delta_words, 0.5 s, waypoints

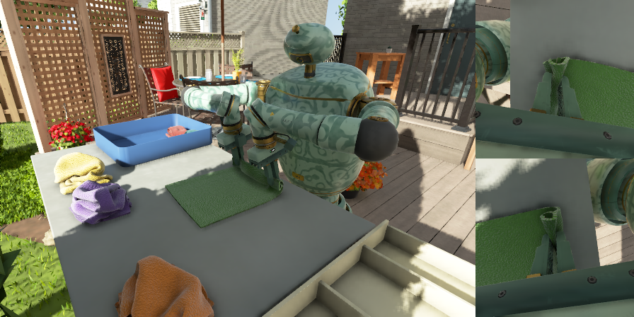R 9 386 891, 18 97 16, 79 -24 56, 8. L 111 384 744, 24 97 8, -80 24 -55, 11. Base. Camera 1232, 0 39 92, 100 -1 0

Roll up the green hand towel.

R left 13 down 13 near 9 tipaway 7 tipright 11 close 2 L left 14 down 13 near 9 tipaway 7 ccw 1 tipright 10 close 5 B500500500
